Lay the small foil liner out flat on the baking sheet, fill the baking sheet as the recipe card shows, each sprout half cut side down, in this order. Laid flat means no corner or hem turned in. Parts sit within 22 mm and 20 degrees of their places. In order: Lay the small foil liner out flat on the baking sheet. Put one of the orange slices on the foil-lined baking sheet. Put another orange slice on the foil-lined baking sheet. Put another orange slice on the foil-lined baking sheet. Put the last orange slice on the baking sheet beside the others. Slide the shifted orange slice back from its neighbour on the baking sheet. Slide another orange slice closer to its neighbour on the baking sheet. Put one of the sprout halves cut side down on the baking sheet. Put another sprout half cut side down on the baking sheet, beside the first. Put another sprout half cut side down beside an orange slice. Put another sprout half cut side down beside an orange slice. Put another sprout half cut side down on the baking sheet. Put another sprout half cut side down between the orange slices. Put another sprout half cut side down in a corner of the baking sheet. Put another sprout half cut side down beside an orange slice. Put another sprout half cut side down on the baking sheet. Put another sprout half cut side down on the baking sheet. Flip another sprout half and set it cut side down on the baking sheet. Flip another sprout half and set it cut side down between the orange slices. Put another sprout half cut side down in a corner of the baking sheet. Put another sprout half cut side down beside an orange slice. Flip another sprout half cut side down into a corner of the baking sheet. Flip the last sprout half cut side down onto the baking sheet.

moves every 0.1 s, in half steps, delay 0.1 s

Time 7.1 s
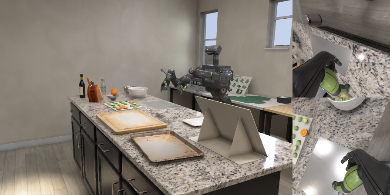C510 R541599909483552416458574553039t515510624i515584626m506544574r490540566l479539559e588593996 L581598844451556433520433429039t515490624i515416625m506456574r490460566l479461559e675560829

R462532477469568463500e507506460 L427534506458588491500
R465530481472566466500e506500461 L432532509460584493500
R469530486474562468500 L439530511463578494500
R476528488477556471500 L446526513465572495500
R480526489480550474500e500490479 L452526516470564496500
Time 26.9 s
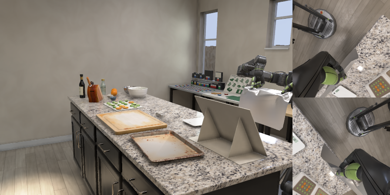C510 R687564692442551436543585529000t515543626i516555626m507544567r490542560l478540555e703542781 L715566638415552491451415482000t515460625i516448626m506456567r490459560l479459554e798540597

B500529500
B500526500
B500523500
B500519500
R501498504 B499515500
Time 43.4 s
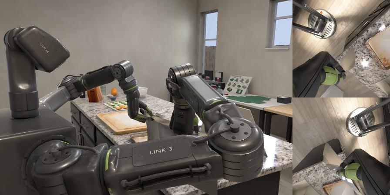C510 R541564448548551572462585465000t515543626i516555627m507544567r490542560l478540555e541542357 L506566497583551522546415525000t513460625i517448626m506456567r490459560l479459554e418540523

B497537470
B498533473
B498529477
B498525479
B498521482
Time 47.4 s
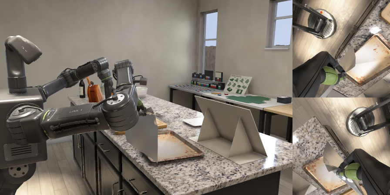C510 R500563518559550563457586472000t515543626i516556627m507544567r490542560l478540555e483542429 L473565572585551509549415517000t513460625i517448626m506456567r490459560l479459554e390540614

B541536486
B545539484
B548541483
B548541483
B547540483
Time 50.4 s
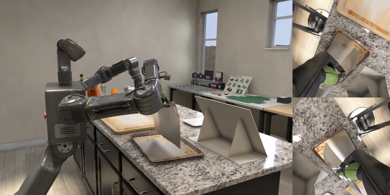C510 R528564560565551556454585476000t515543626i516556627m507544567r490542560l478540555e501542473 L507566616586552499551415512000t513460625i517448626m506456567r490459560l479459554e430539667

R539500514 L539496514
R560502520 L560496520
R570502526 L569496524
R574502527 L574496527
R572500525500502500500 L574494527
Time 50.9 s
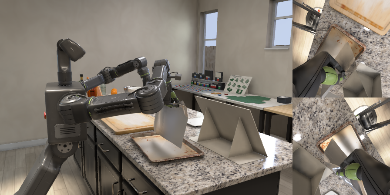C510 R544565566565551556453585476000t515543626i516556627m507544567r490542560l478540555e504543481 L524566622585552499552415512000t513460625i517448626m506456567r490459560l479459554e437540661

R572500525 L572496525499502498500e538496466
R572502525 L572498525
R569506524 L569500524
R563508524 L566506521
R551508517 L552506516
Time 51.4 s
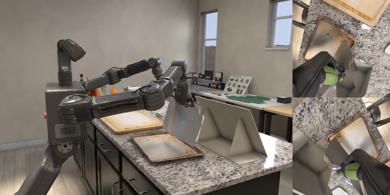C510 R564566573565552556453585476000t515543626i516556627m507544567r490542560l478540555e506543495 L544566630586552498552415512000t513460625i517448626m506456567r490459560l479459554e448540651

R532508512 L532508512
R505518503 L505518503
R482530495 L482530495
R465536487 L466536489
R456536483 L456536485e478514531
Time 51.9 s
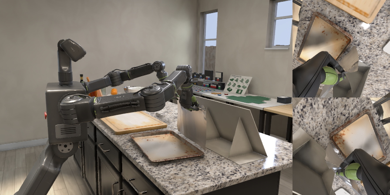C510 R566572574565551556453585476000t515543626i516556627m507544567r490542560l478540555e506545497 L546572631586551499551415512000t513460625i517448626m506456567r490459560l479459554e450543650

R451534483 L452534485
R449530483 L449530483
R449528481 L449530483
R446528480 L448530484
R447530482 L448530484
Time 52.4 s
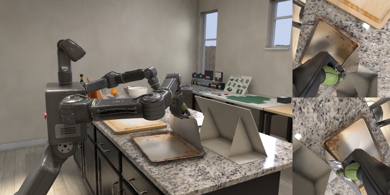C510 R554581569566551556454585477000t515543626i516556627m507544567r490542560l478540555e506551485 L533581626586551499551415512000t513460625i517448626m506456567r490459560l479459554e442547660

R449532483 L449530483501500502500
R451534483499500502500 L451534483
R453534482e494512473 L453534482
R454536484e494510479 L454536484499500502500
R454538484501500502500 L456538485
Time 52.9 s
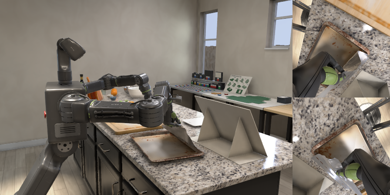C510 R540592564565552555453585476000t515543626i516555627m507544567r490542560l478540555e504555475 L519591621586552498551415512000t513460625i517448626m506456567r490459560l479459554e433551667

R454544484499500504500 L454546486
R458534485 L458536485501500502500
R458544485499500502500 L459544487
R461544486 L461544488499500502500
R461544486499500502500 L461544486e486512510
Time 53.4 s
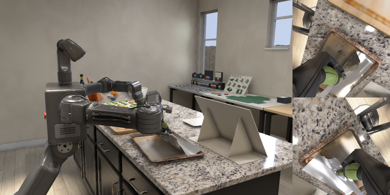C510 R529603560564553555451584476000t515543626i516556627m507544567r490542560l478540555e502560470 L509603617585553498553416512000t513460625i517448626m506456567r490459560l479459554e430557669

R461544486e494512493 L461546486e488514508
R461544486e493518491 L463544488501500502500
R461544486501500502500 L463546488
R456542485 L459544487499500502500
R456534485 L456534485
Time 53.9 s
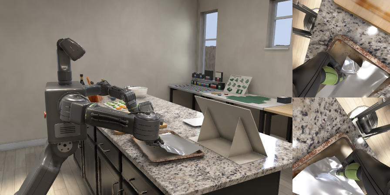C510 R519616557563555554450583475000t515543626i516555627m507544567r490542560l478540555e500565466 L499616614584555498555417512000t513460625i517448626m506456567r490459560l479459554e426562671

R459524487 L459524487
R468514488499500502500 L466516489
R481506493 L481508493501500502500
hold
hold
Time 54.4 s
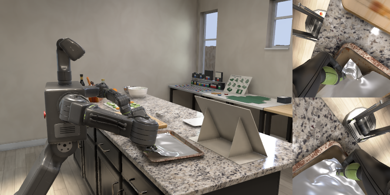C510 R511621554563556554449582475000t515543626i516555627m507544567r490542560l478540555e499569464 L491621611583555498555418513000t513460625i517448626m506456567r490459560l479459554e423565672

hold
hold
hold
Rt500509497i501492497 Lt502493498i501507498
R498498499t500501499i501497499m500500502r500500502l500500502 Lt502499499i500501499m500500503r500500502l500500501
Rt500492499i500504499m500499505r500499505l501498503 Lt502506499i499493500m500500506l501502503
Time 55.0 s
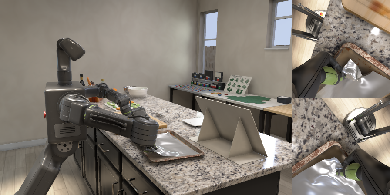C510 R511621554563556554449582475000t515543626i516556626m507544567r490542560l478540555e499569464 L491621611583556498555418513000t513460625i517448626m506456567r490459560l479459554e423565672

Rt500489499i500507499m500500506 Lt502508499i499489500m500500506l500501503
Rt500489498i499508499m500500505r500498503l501499503 Lt502508499i499487499m500500504r500500502l500500503
Rt500493499i499505500r500500502 Lt500505500i499492500m500500502r500500502l500500502
Lt500502500i499497500r500500502
Lr500500502
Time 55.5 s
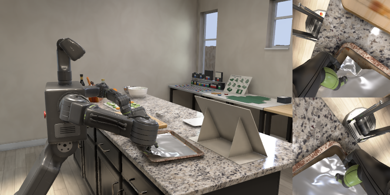C510 R511621554563556554449582475007t515531624i515563625m507544574r491540566l479539559e499569464 L491621611583556498555418513007t515469624i515437625m506456574r490459564l478461559e423565672

R493494498l500500501 L491494498i500501500l500500501
R482488495 L482488495
R473480491t500501500 L473480491r500501501
R468476488 L465476487
R468472488 L466472489
R474466491 L473466491
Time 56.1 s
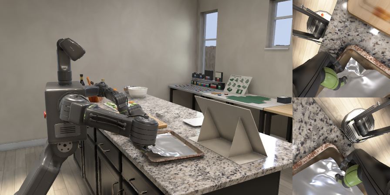C510 R506617552563556554449582475007t516531624i515563625m507544574r491541566l479539560e498568463 L486617609583555498555418513007t515469624i515438625m506456574r490460566l478461560e422564673

R484460494e503474497 L484460494
R493458498 L493458496e502474501
R501462498498490494500t500488501i500511500 L495464505498488499500t500511500i500489500
R511468495494470485500t500484501i500515500 L496472524489464499500t500515500i500485500
R520476490488454479500 L494484539484444501500
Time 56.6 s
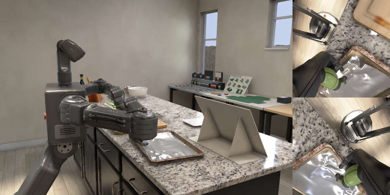C510 R503608551562555556451583473009t515530624i515564625m507544574r491541566l479539560e499562462 L482608609583555500555418515009t515471624i515436625m506456574r490460566l478461560e421558673

R521478488485444475500 L492486546479430500500
R523476487484438471500 L491484548476422496500
R523474485479430469500 L487484549472416496500
R522474481476428467500e478478467 L485484548469412494500
R521474477474426466500e476480465 L485482548467408495500
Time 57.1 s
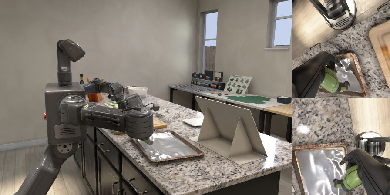C510 R508601549539552576494583445030t515516625i515578625m507544574r491541566l479539560e494558454 L480604622570559540528425561029t515484624i515423625m506456574r490460566l478461560e413559676

R520474474469422463500e475480470 L484482546465404493500
R519478472467420464500 L485482542462402490500
R516478468465420464500 L486482537461402486500e467496507
R517478464463422465500 L489480534461402486500
R520482459459422466500 L494480531458404485500
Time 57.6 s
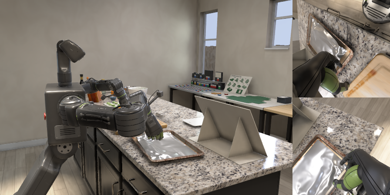C510 R513595541503568574561557445030t515515625i515578625m507544574r491541566l479539560e487553445 L475600635526574562456451576030t515484624i515423625m506456574r490460566l478461560e404559679

R519486457459424466500 L497480528456408483500
R518484455459428466500 L501476527457410481500
R520484453458432468500 L505476526459414480500
R522484452456434471500 L507476525459418480500
R520488455459440474500 L510476522461426480500
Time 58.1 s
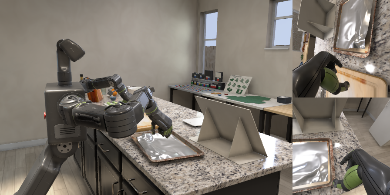C510 R518592528488592537598517489030t515515625i515578625m507544574r491541566l479539560e481552438 L474595642494593535404485524030t515484624i515423625m506456574r490460566l478461560e396559679

R521488457462446477500 L512476521465434481500
R520486459465452479500 L512476521468440482500e484494502
R514488469472464483500 L507480517475454486500e486494502
R506494484487482491500 L502488508488478493500e494498502
R501498496 Le498500501
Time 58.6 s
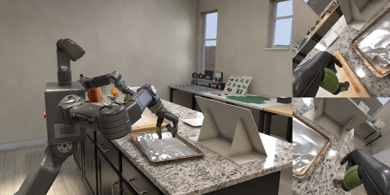C510 R524590516499600501595500532030t515515625i515578625m507544574r491541566l479539560e477552435 L477590647499600501405500468030t515484624i515423625m506456574r490460566l478461560e391558680

hold
hold
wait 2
Lt500503501i500496501m500500503r500500501
Lt500510502i501487502m499497520r500503509l501501503
R498498499 Lt500520501i504481501m498476542r499490538l501501523
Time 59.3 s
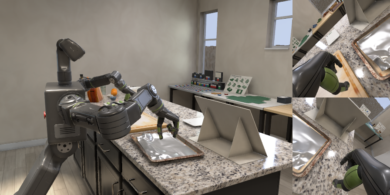C510 R525590515500600500594500534030t515515625i515578625m507544574r491541566l479539560e476552435 L477589647500600500406500466030t515485624i515422626m506457575r490460566l478461560e391558680

Lt500523498i505477498m498453545r496464554l498480545
Lt500518497i505484497m499441531r498436545l492446543
Lm500463511r499445520l492440522
Li501497499m500480501l495458501
Lm500492499r500486498l500480493
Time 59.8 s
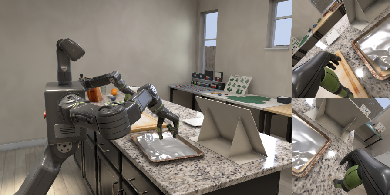C510 R525590515500600500594500534030t515515625i515578625m507544574r491541566l479539560e476552435 L477590647500600500406500466096t515511623i521395624m504401626r487407624l473417610e391558680

Ll500490496
L499500496t500484501i500511501m500511500r500510499l501522504
L502502491i500512501m500512500r500510499l500506503
L504506484t500486501i500512500m500512500r500510499l501507503
L509508479t500489500i500509500m500512500r500511500l500505500
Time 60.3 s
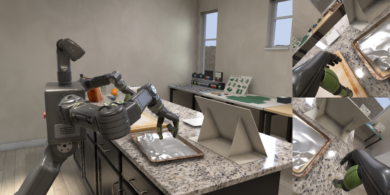C510 R525590515500600500594500534030t515515625i515578625m507544574r491541566l479539560e476552435 L478590646500600500406500466081t515500625i521405626m504404626r488404622l472413609e391558680

L511512474t500487500i500510500m500512500r500512500l501516501
L514514469t500488500i500511500m500512500r500512500l500515501
L514516463t500489500i500510500m500512500r500512500l500506500
L516516460t500491500i500511500m500512500r500512500l500505500
L516516460t500501500i500501500m500501500r500506500l501500500
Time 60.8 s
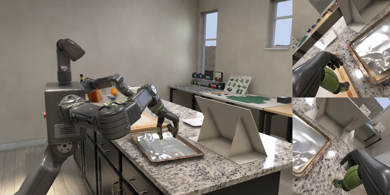C510 R525590515500600500594500534030t515515625i515578625m507544574r491541566l479539560e476552435 L481594639500600500406500466049t515484625i521420626m504420626r488420622l472424609e400560679

L516516462t501496499i500504499m500501499r500505500l500503500
L516518462t500500499m500501500
L516518460t500495499i500506499m500505499e543506490
L516518460i500504500e542504488
L516516462t500500501i500499500m499500500
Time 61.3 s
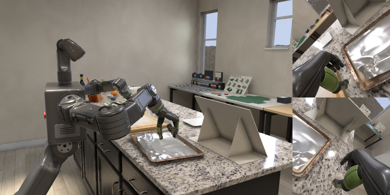C510 R525590515500600500594500534030t515515625i515578625m507544574r491541566l479539560e476552435 L487600627500600500406500466035t515478624i521428625m504428625r488429622l472427609e414562676

L517518464t500497500i500500501m500500501
L515524465t500500501i500501501m500501501
L513526467t500497500i500502500m500501500
L513532471t500501500
L510536476m500501500
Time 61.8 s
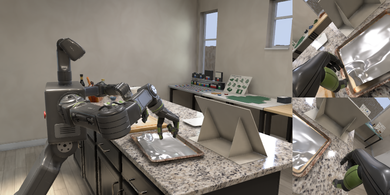C510 R525590515500600500594500534030t515515625i515578625m507544574r491541566l479539560e476552435 L491605618500600500406500466032t515476624i521429626m504429626r488429622l472427609e423565672

L508538483t500501500
L503542489
L500544494
L499542496e498516501
L499540498
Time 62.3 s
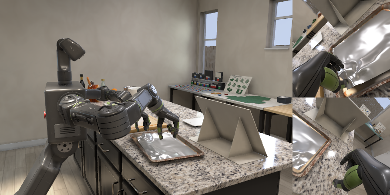C510 R525590515500600500594500534030t515515625i515578625m507544574r491541566l479539560e476552435 L493616614500600500406500466032t515477624i521429625m504430625r488429622l472427609e426572669

L498534501
L498528501
L499526502
L498520501
L498516501
